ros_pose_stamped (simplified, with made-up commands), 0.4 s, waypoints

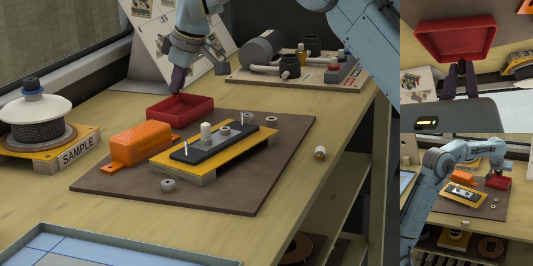R 680 -260 940, 35 0 -94, 0 100 0, 16. Camera 96 807 1331, 42 -83 -38, -90 -43 -6
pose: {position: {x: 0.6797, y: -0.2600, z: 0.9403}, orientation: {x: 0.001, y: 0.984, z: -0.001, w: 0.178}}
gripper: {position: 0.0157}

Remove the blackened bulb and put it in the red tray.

pose: {position: {x: 0.6786, y: -0.2621, z: 0.9210}, orientation: {x: 0.001, y: 0.984, z: -0.001, w: 0.178}}
gripper: {position: 0.0099}
